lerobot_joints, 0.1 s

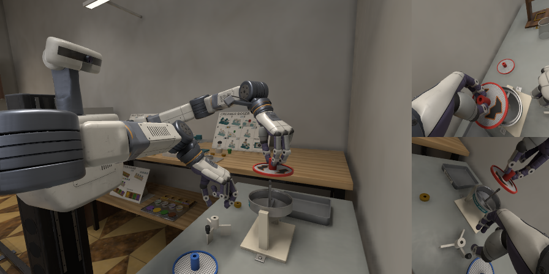R joints 100 16 -97 107 -118 76 -98, 513 61 118, 0 0 -100, 96 26 0, 34, tips 15 23 124, 24 72 125, 6 72 125, -10 40 66, -22 39 59. L joints 111 35 -100 76 109 -59 -5, 658 127 235, 0 0 -100, -71 70 0, 13, tips 15 -33 124, 24 -60 125, 7 -62 125, -10 -41 58, -21 -41 52. Torso joints 567. Base. Camera 685 -458 393, -36 92 -15, 93 35 -4
{"right_j1.pos": 100.4, "right_j2.pos": 15.9, "right_j3.pos": -96.7, "right_j4.pos": 107.0, "right_j5.pos": -118.3, "right_j6.pos": 75.7, "right_j7.pos": -98.4, "right_grip.pos": 35, "right_thumb_x.pos": 15.2, "right_thumb_y.pos": 23.2, "right_thumb_z.pos": 124.0, "right_index_x.pos": 23.6, "right_index_y.pos": 71.8, "right_index_z.pos": 125.1, "right_middle_x.pos": 6.3, "right_middle_y.pos": 72.4, "right_middle_z.pos": 124.8, "right_ring_x.pos": -10.1, "right_ring_y.pos": 40.5, "right_ring_z.pos": 65.7, "right_little_x.pos": -21.6, "right_little_y.pos": 39.4, "right_little_z.pos": 59.3, "left_j1.pos": 110.9, "left_j2.pos": 35.0, "left_j3.pos": -99.9, "left_j4.pos": 76.2, "left_j5.pos": 109.0, "left_j6.pos": -59.3, "left_j7.pos": -4.8, "left_grip.pos": 14, "left_thumb_x.pos": 15.5, "left_thumb_y.pos": -32.8, "left_thumb_z.pos": 123.8, "left_index_x.pos": 23.9, "left_index_y.pos": -60.1, "left_index_z.pos": 125.1, "left_middle_x.pos": 6.6, "left_middle_y.pos": -61.8, "left_middle_z.pos": 125.2, "left_ring_x.pos": -9.5, "left_ring_y.pos": -40.8, "left_ring_z.pos": 57.6, "left_little_x.pos": -21.4, "left_little_y.pos": -41.3, "left_little_z.pos": 52.2, "t1.pos": 567.2, "forward.pos": 0.0, "left.pos": 0.0, "turn_left.pos": 0.0}

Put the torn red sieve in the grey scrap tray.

{"right_j1.pos": 100.0, "right_j2.pos": 21.0, "right_j3.pos": -96.8, "right_j4.pos": 102.3, "right_j5.pos": -116.7, "right_j6.pos": 71.2, "right_j7.pos": -107.3, "right_grip.pos": 36, "right_thumb_x.pos": 15.2, "right_thumb_y.pos": 21.2, "right_thumb_z.pos": 124.0, "right_index_x.pos": 23.6, "right_index_y.pos": 72.8, "right_index_z.pos": 125.1, "right_middle_x.pos": 6.3, "right_middle_y.pos": 72.4, "right_middle_z.pos": 125.8, "right_ring_x.pos": -10.1, "right_ring_y.pos": 40.5, "right_ring_z.pos": 66.7, "right_little_x.pos": -20.7, "right_little_y.pos": 39.4, "right_little_z.pos": 59.6, "left_j1.pos": 107.9, "left_j2.pos": 36.3, "left_j3.pos": -97.8, "left_j4.pos": 69.1, "left_j5.pos": 110.7, "left_j6.pos": -61.6, "left_j7.pos": -13.5, "left_grip.pos": 0, "left_thumb_x.pos": 16.5, "left_thumb_y.pos": -48.6, "left_thumb_z.pos": 118.7, "left_index_x.pos": 22.5, "left_index_y.pos": -53.0, "left_index_z.pos": 122.8, "left_middle_x.pos": 6.2, "left_middle_y.pos": -54.3, "left_middle_z.pos": 122.2, "left_ring_x.pos": -10.5, "left_ring_y.pos": -41.7, "left_ring_z.pos": 56.8, "left_little_x.pos": -21.3, "left_little_y.pos": -42.1, "left_little_z.pos": 50.4, "t1.pos": 567.0, "forward.pos": 0.0, "left.pos": 0.0, "turn_left.pos": 0.0}
